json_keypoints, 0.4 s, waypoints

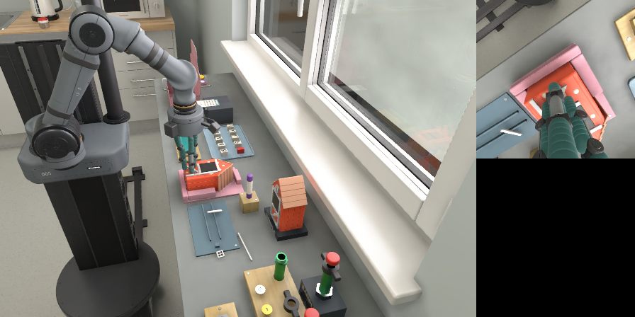R 170 383 909, -1 0 -100, -99 -17 1, 19. Camera 1037 318 1557, -79 20 -58, 24 97 1
{"arm": {"points": [170.9, 383.9, 1028.8, 189.4, 386.7, 908.7, 151.2, 380.2, 908.9]}}

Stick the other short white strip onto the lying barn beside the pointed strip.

{"arm": {"points": [209.9, 406.7, 1044.9, 230.3, 400.3, 925.0, 189.4, 391.6, 925.7]}}
